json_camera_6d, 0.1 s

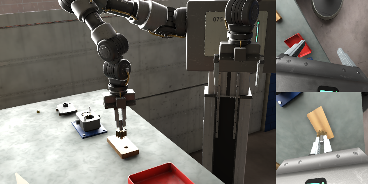R -64 115 1149, 4 94 35, 97 -12 20, 12. L 302 -31 956, 4 93 35, 97 4 -22, 110. Base. Camera 619, -4 -94 -35
{"right": {"position": [-0.064, 0.115, 1.149], "rotation": [-0.230, -0.329, 0.916, 0.972, -0.117, 0.202], "gripper": 0.012}, "left": {"position": [0.302, -0.031, 0.956], "rotation": [0.224, -0.353, 0.909, 0.974, 0.040, -0.225], "gripper": 0.110}, "base": [0.000, 0.000, 0.000]}

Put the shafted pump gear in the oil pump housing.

{"right": {"position": [-0.099, 0.084, 1.181], "rotation": [-0.187, -0.334, 0.924, 0.981, -0.103, 0.162], "gripper": 0.000}, "left": {"position": [0.302, -0.032, 0.957], "rotation": [0.224, -0.351, 0.909, 0.974, 0.039, -0.225], "gripper": 0.110}, "base": [0.000, 0.000, 0.000]}
